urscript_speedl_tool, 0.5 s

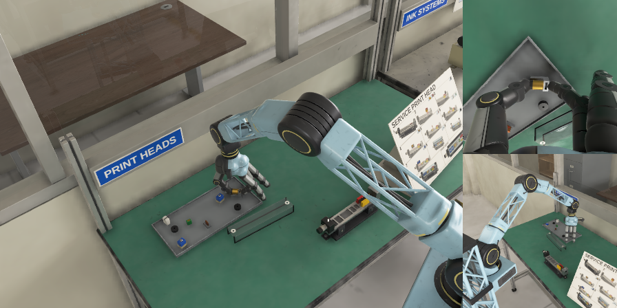R -87 1246 1150, 4 100 -1, 99 -4 -15, 31, tips 0 -29 175, 30 107 171, 0 25 177, -30 99 174. Base. Camera 1279, -6 68 73, 100 8 0

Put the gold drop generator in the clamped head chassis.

speedl(in_tool([0.001, 0.002, -0.045, 0.00, 0.00, 0.00]), a=5)
rq_move(228)
set_thumb([0.000, 0.000, 0.000])
set_index([0.000, 0.000, 0.000])
set_middle([0.000, 0.000, 0.000])
set_ring([0.000, -0.002, 0.001])
set_base([0.000, 0.000, 0.000])
